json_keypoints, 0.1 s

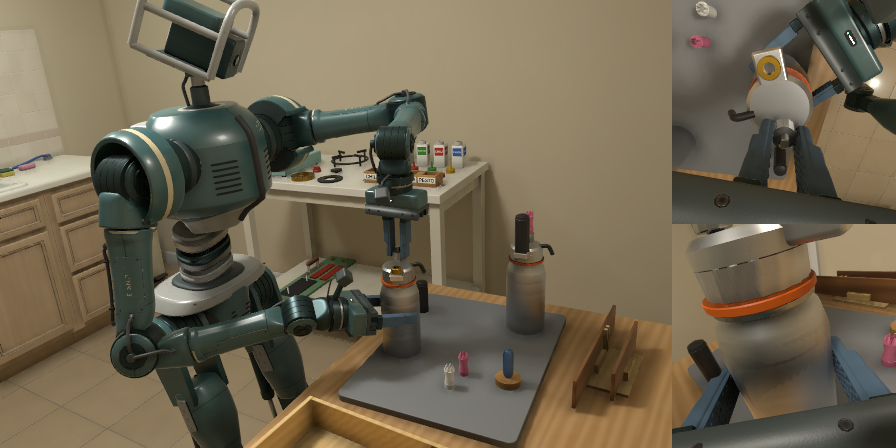R 450 34 104, 66 74 -16, 75 -66 0, 74. L 441 48 222, -1 -1 -100, -100 5 1, 20. Base. Camera 909 -864 631, -52 79 -32, 85 53 -9
{"right": {"points": [371.5, -54.5, 123.1, 414.9, 65.3, 103.6, 485.4, 2.6, 103.8]}, "left": {"points": [442.7, 49.9, 342.3, 421.3, 49.3, 222.6, 461.0, 47.2, 222.1]}, "base": [0.0, 0.0, 0.000]}

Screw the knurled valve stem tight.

{"right": {"points": [371.5, -54.7, 123.5, 418.1, 62.2, 103.6, 482.1, 5.3, 103.7]}, "left": {"points": [442.3, 50.4, 342.3, 432.6, 53.6, 222.3, 449.4, 42.9, 222.3]}, "base": [-0.1, 0.0, 0.000]}
